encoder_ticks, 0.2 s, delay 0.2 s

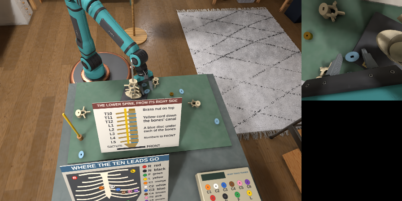R joints -87 -1 119 -13 39 -153, 123 632 41, 16 41 -90, 93 -36 0, 56. Base. Camera 672 1024 989, -45 -29 -84, -60 80 4
1055,2033,3397,1900,2488,305,56,0,0,2048

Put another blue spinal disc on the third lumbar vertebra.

1056,2033,3398,1902,2484,304,36,0,0,2048
